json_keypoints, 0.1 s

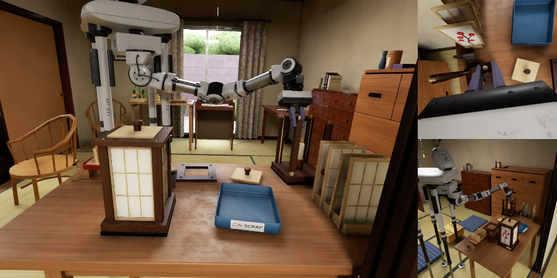R 830 397 230, 45 -20 -87, -41 -91 1, 20. Base. Camera 1342 -272 386, -83 49 -27, 50 87 3
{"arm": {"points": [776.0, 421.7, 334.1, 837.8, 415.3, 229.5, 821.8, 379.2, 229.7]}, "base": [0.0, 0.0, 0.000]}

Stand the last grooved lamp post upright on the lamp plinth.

{"arm": {"points": [775.9, 421.6, 331.0, 833.9, 406.4, 226.6, 825.8, 388.1, 226.7]}, "base": [0.1, 0.1, 0.000]}
